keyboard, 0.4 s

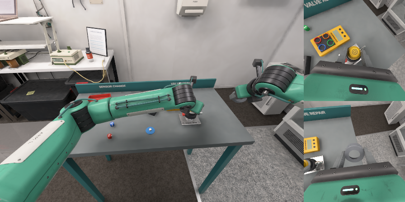R 399 358 465, 17 75 63, 98 -21 -2, 59. L 194 426 458, 42 74 52, 78 0 -63, 43. Camera 510, 0 64 77, 100 0 0

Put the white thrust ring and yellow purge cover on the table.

R> x10 L> a12 r28 s1 x10
